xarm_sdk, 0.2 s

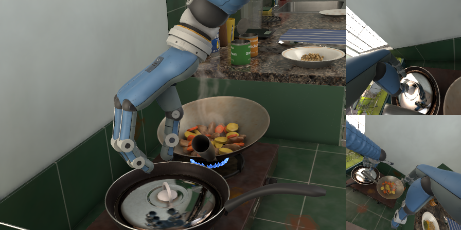R 589 -285 471, 0 0 -100, 100 0 0, 154, tips 26 -17 196, 37 167 199, 7 168 200, -22 168 194. L 856 38 168, -9 7 -99, -71 -70 1, 28, tips 26 -48 198, 37 -101 200, 7 -102 199, -22 -102 194. Camera 492 677 551, 41 -83 -38, -91 -41 -7
right.set_servo_cartesian([588.6, -284.8, 471.4, -179.9, -0.1, 89.9])
right.set_gripper_position(850)
right.move_thumb(26.3, -17.3, 196.4)
right.move_index(37.1, 167.0, 198.5)
right.move_middle(7.0, 167.8, 199.6)
right.move_ring(-22.1, 168.4, 193.7)
left.set_servo_cartesian([856.5, 38.3, 168.3, 179.4, 6.5, -45.7])
left.set_gripper_position(153)
left.move_thumb(26.0, -47.9, 197.8)
left.move_index(36.8, -101.1, 199.5)
left.move_middle(7.1, -101.9, 199.5)
left.move_ring(-21.8, -102.4, 193.7)

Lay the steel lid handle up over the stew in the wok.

right.set_servo_cartesian([588.8, -284.6, 471.4, -179.9, 0.0, 90.0])
left.set_servo_cartesian([846.4, 38.8, 136.3, 179.5, 6.4, -45.6])
left.set_gripper_position(155)
left.move_thumb(25.9, -47.6, 197.8)
left.move_index(36.7, -101.4, 199.6)
left.move_middle(7.4, -102.3, 199.6)
left.move_ring(-21.9, -102.4, 193.7)
